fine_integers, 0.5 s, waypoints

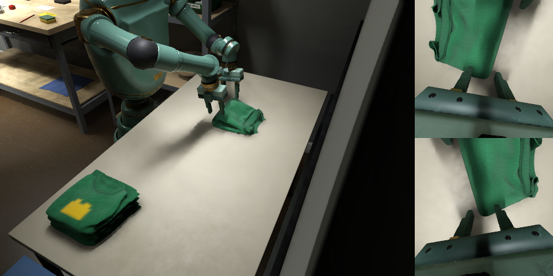R 486 -69 68, 15 12 -98, 99 -1 15, 47. L 489 71 70, 16 -12 -98, -99 -2 -16, 49. Base. Camera 920 -1003 763, -35 69 -63, 89 46 1
48570,-6940,6794,21987,21962,3053,4702,48907,7112,6991,-22074,21788,-3144,4891,0,0,0

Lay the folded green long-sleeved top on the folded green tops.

48750,-7045,4663,21984,21962,3052,4702,48838,7280,4723,-22020,21720,-3112,4834,0,9,2
